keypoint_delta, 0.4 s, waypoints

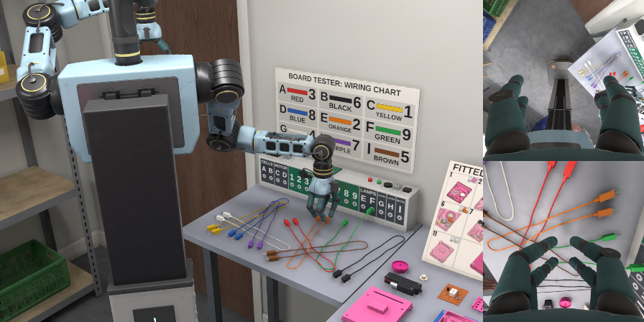R 207 850 1489, 0 100 0, 71 0 70, 17, tips 19 -16 131, 19 17 131, -19 17 131, -19 -16 131. L -306 406 1702, 0 100 0, 99 0 11, 112, tips 19 66 131, 19 -66 131, -19 -66 131, -19 66 131. Base. Camera 936, -2 40 91, 100 5 0

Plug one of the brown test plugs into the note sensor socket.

R454500475484500520514500477t500500500i500500500m500500500r500500500 L500500500 B500500500
